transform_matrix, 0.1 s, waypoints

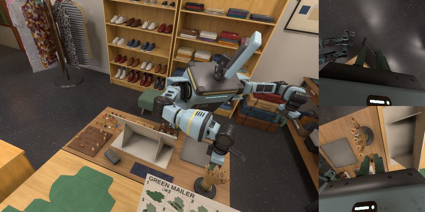R 571 -256 1067, 2 3 -100, 77 -63 -1, 15. L 383 393 1056, 1 -1 -100, 99 11 1, 32. Base. Camera 879 -666 1703, -75 28 -60, 27 96 10
right matrix: 0.633 0.774 0.017 0.571 0.773 -0.633 0.028 -0.256 0.032 -0.005 -0.999 1.067; gripper: 0.015
left matrix: -0.106 0.994 0.009 0.383 0.994 0.106 -0.005 0.393 -0.006 0.008 -1.000 1.056; gripper: 0.032
base: 0.000 0.000 0.000

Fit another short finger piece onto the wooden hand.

right matrix: 0.633 0.774 0.017 0.568 0.773 -0.633 0.028 -0.250 0.032 -0.005 -0.999 1.069; gripper: 0.000
base: 0.001 0.000 0.000
